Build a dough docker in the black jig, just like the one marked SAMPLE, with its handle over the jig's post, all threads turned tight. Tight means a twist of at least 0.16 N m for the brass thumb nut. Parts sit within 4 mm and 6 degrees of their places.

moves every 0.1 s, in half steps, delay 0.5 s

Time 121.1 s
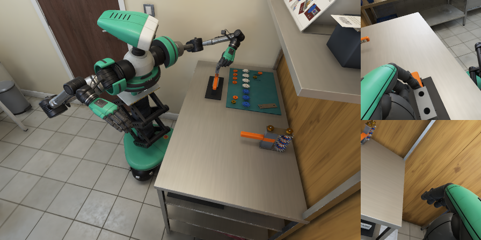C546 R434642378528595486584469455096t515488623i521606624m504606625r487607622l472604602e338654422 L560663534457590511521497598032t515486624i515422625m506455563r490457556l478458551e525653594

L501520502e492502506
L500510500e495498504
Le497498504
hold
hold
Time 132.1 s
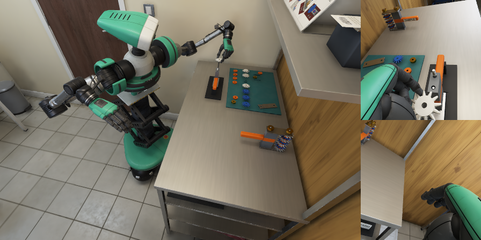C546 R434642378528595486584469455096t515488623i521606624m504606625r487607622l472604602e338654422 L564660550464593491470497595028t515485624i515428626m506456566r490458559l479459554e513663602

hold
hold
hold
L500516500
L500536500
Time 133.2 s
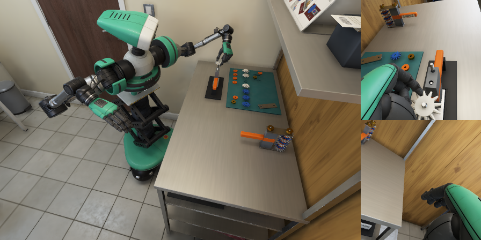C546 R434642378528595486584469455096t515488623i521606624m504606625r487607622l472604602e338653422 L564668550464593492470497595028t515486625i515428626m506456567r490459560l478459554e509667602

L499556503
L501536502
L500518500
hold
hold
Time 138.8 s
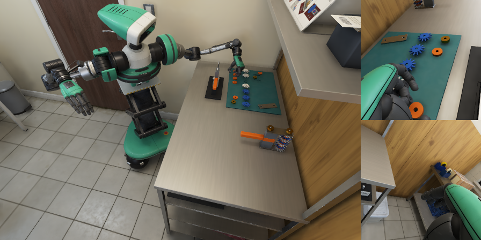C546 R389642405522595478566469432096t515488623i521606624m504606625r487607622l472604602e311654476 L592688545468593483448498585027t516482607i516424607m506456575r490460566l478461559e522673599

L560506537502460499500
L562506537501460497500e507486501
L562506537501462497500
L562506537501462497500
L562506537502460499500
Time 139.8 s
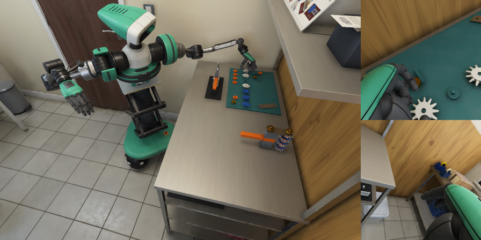C546 R389642405522595478566469432096t515488623i521606624m504606625r487607622l472604602e311653476 L625691565488594469405499532027t516482607i516424607m506456575r490460566l478461559e527668597

L560506533502460499500
L557508530502464499500
L547506524502472499500
L533502517502480499500
L518500509502488499500
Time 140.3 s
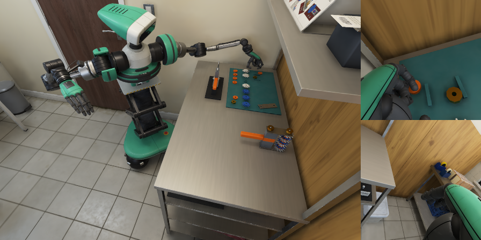C546 R389642405522595478566469432096t515488623i521606624m504606625r487607622l472604602e311653476 L641692575500595468400499498027t516482607i516424607m506456575r490460566l478461559e533661593

L506500504
hold
hold
L503510488
L507522477e505494493
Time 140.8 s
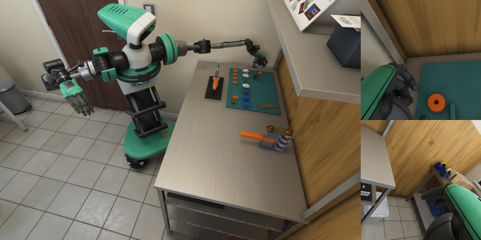C546 R389642405522595478566469432096t515488623i521606624m504606625r487607622l472604602e311653476 L651693581507595470403499476027t516482607i516424607m506456575r490460566l478461559e539653587

L508532471e506492490
L507536472e508492489
L504532480
L503526492
L501514497
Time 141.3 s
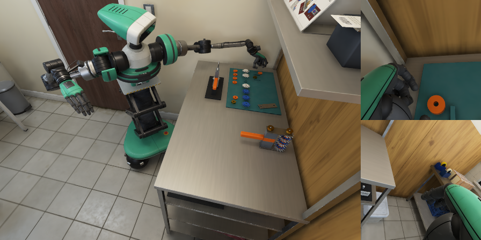C546 R389642405522595478566469432096t515488623i521606624m504606625r487607622l472604602e311653476 L652696579508595470403500475027t516482607i516424607m506456575r490460566l478461559e540652586

hold
hold
Lt500498499i500503500
Lt501495499i501505500
hold
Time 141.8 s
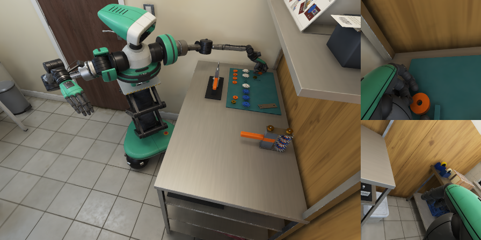C546 R389642405522595478566469432096t515488623i521606624m504606625r487607622l472604602e311654476 L653703575508595470403500475027t516482607i516424607m506456575r490460566l478461559e541651584

Li501505500
Li500505500
Li500505500
Lt500504500i500505500
Lt500501500i500501500
Lt500497500i500501499m500500498r500500499
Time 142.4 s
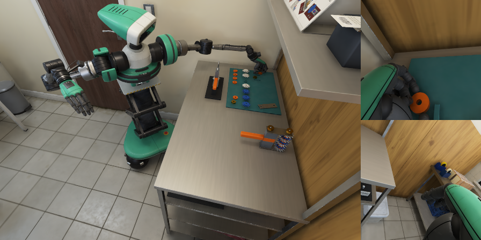C546 R389642405522595478566469432096t515488623i521606624m504606625r487607622l472604602e311654476 L653703575508595470403500475020t516478606i517429607m506456575r490460566l478461559e541652584

Lt501495500i500501499m500500497r500500497l501500497
Li500502499m500500497
Lt501497499i501504499m500500497r500500497
Lt500499499i500503499m500500497r500500497l500500498
Lm500500497l500499498
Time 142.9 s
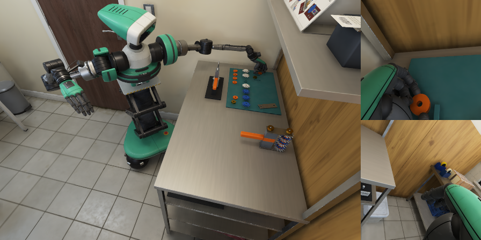C546 R389642405522595478566469432096t515488623i521606624m504606625r487607622l472604602e311654476 L653703575508595470403500475018t516479606i517434608m506456575r490460566l478461559e541652584

Lr500499498
hold
hold
hold
L501502502
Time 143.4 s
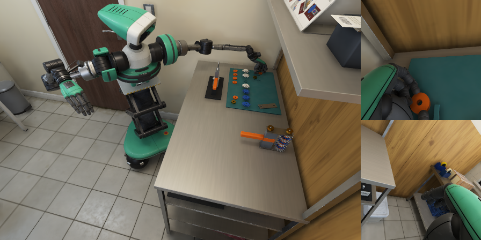C546 R389642405522595478566469432096t515488623i521606624m504606625r487607622l472604602e311654476 L653703575508595470403500475016t517475606i517433608m506456570r490460562l479461556e541652584

hold
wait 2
R495498498500504500500 L500482500
R488498494500510500500 L501460502
R480498492500518500500 L501430502
R474498488500522500500 L497410499
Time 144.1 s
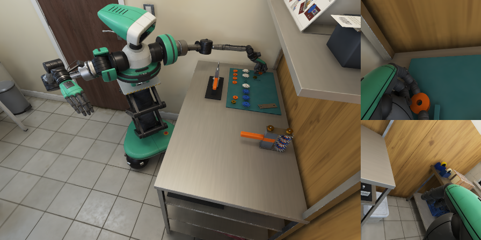C546 R389642405522595478566469432096t515488623i521606624m504606625r487607622l472604602e311654476 L653703575508595470403500475016t517476606i517433607m506456568r490459561l479460554e541651584

R471496485500524500500 L490396498500502500500
R473496486500524500500 L479392497500506500500
R477498489500520500500 L461396492502508499500t500498500
R483498493498514501500 L446402490502510499500i501504499m500500499r500499499
L438410490500512500500m500500498l500500499
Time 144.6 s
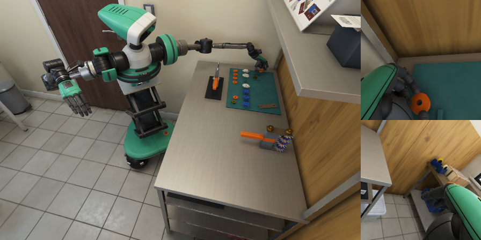C546 R386642403520595476560469426096t515488623i521606624m504606625r487607622l472604602e311654477 L654693575508595470403500475016t517476606i517433607m506456568r490459561l479460554e541649585

L436418487500512500500t500497499i501505499r500499498l500499499
L446438489501510502500m500499498l500499498
L462458490501508502500r499499498
L479478494
Lt499498499i500504498m500500499
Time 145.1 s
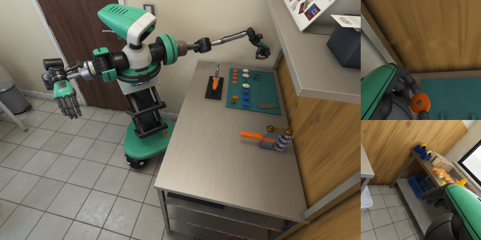C546 R380641400515595473546469417096t515488623i521606624m504606625r487607622l472604602e310654478 L645667573507595470402501481015t517475607i517433608m506456568r490459560l479460554e538653590

L499500498t499500499i500503499m500501500r500500501l500500501
Lm500501501r500501501
L499500498500502500500m500500502r500501502l501501502
L500498500t500499499m500500502
R500500500 L500500500
